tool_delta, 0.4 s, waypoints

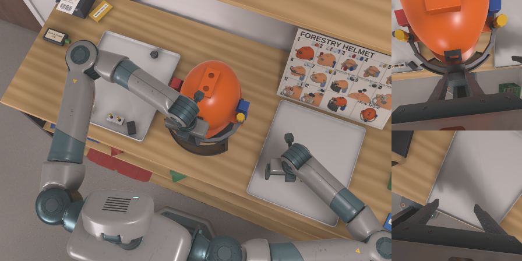R 225 1559 343, 0 100 0, 100 0 -7, 111. L -98 1430 451, 1 100 1, 94 0 -35, 48. Base. Camera 1657, -5 95 32, 100 6 0

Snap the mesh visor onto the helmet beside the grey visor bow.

R500500500 L501501487500500500490 B500500500
